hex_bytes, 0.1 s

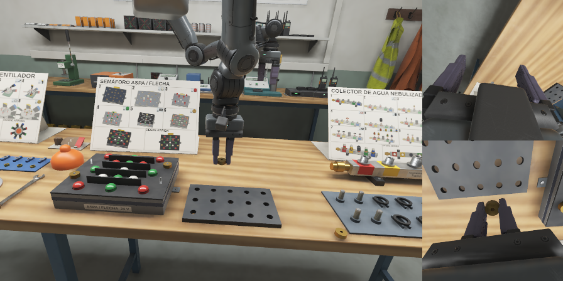R 42 289 573, 0 100 0, -100 0 -5, 25. L 255 128 1056, 0 100 0, 31 0 -95, 94. Base. Camera 399, 2 38 93, 100 -4 0

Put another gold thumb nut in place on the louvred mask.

8198FB8007FF80071BFDE800800800800800800000800800800
